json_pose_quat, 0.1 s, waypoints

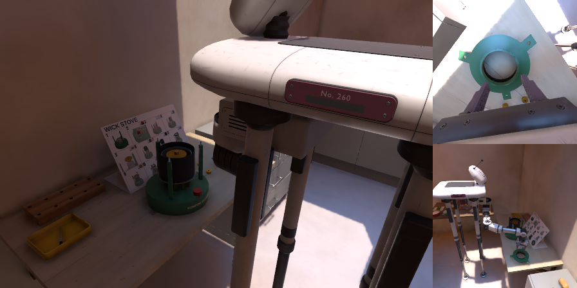R 561 -508 120, 0 0 -100, -85 52 0, 68. Base. Camera -98 585 725, 52 -74 -44, -81 -59 3
{"arm": {"position": [0.561, -0.508, 0.120], "rotation": [0.000, 0.488, -0.873, -0.002], "gripper": 0.068}, "base": [0.000, 0.000, 0.000]}

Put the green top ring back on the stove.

{"arm": {"position": [0.563, -0.523, 0.095], "rotation": [0.000, 0.478, -0.878, 0.005]}}
